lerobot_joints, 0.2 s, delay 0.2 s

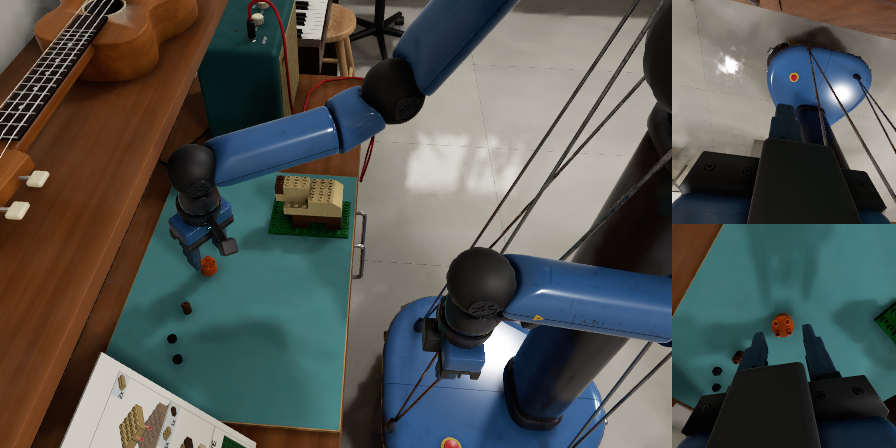R joints -26 34 52 -7 -83 64, 599 4 767, 11 -9 -99, -61 -80 0, 45. L joints -1 -41 138 0 -97 1, 190 214 806, 0 0 -100, 1 -100 0, 0. Torso joints 662. Base. Camera 331 558 1510, 4 -65 -76, -100 -8 1
{"right_j1.pos": -25.8, "right_j2.pos": 34.0, "right_j3.pos": 52.2, "right_j4.pos": -7.4, "right_j5.pos": -82.6, "right_j6.pos": 63.8, "right_grip.pos": 48, "left_j1.pos": -0.9, "left_j2.pos": -41.0, "left_j3.pos": 138.1, "left_j4.pos": 0.0, "left_j5.pos": -97.1, "left_j6.pos": 1.4, "left_grip.pos": 0, "t1.pos": 661.7, "forward.pos": 0.0, "left.pos": 0.0, "turn_left.pos": 0.0}

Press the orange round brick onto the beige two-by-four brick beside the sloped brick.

{"right_j1.pos": -25.7, "right_j2.pos": 35.5, "right_j3.pos": 48.7, "right_j4.pos": -7.1, "right_j5.pos": -80.4, "right_j6.pos": 64.5, "right_grip.pos": 48, "left_j1.pos": -0.8, "left_j2.pos": -40.9, "left_j3.pos": 138.0, "left_j4.pos": 0.1, "left_j5.pos": -97.1, "left_j6.pos": 1.2, "left_grip.pos": 1, "t1.pos": 661.8, "forward.pos": 0.0, "left.pos": 0.0, "turn_left.pos": 0.0}
